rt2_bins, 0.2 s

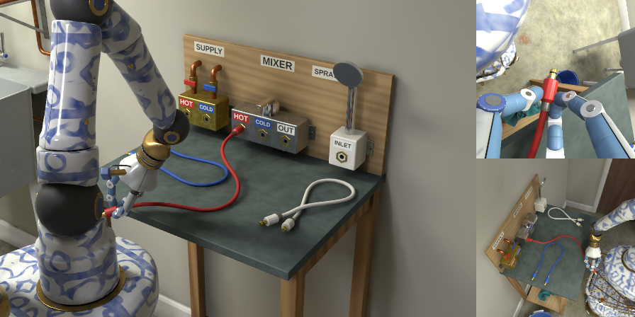R 283 159 26, -21 52 -83, 67 69 26, 8, tips 0 -26 145, 5 1 147, -4 1 147. Base. Camera -477 -827 763, 68 57 -46, 64 -77 -1

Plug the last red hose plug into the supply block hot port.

0 133 131 157 125 127 103 172 128 128 128 128 128 128 128 128 128 128 128 128
